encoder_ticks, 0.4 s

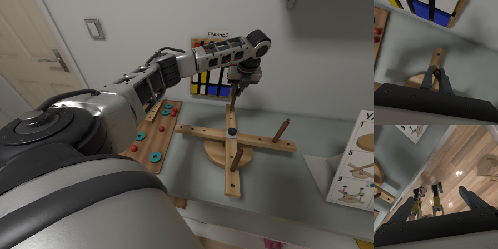R joints 114 50 -93 117 -69 97 -112, 363 -178 269, 0 0 -100, 0 -100 0, 110. L joints 88 39 -76 69 65 -94 -109, 602 321 200, 25 24 -94, 70 -72 0, 15. Torso joints 397. Base. Head 49 41. Camera 95 64 478, 49 57 -66, 76 -65 0
3347,2614,995,3380,1266,3150,777,110,3044,2491,1180,2836,2783,975,809,15,397,0,0,2048,2608,2518

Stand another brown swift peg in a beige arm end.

3347,2614,995,3380,1266,3150,777,110,3024,2493,1177,2839,2775,994,815,0,397,0,0,2048,2608,2518
